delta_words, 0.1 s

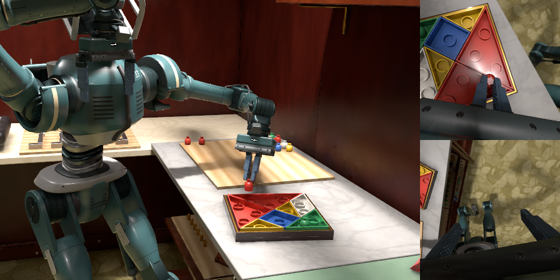R -221 201 1087, 0 100 0, -66 0 -75, 110. L 130 495 1382, -17 90 -39, -91 0 41, 11. Base. Camera 600, 1 27 96, 100 -3 0

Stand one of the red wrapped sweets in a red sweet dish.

R right 0 L left 12 near 62 tipaway 0 close 11 B500500500
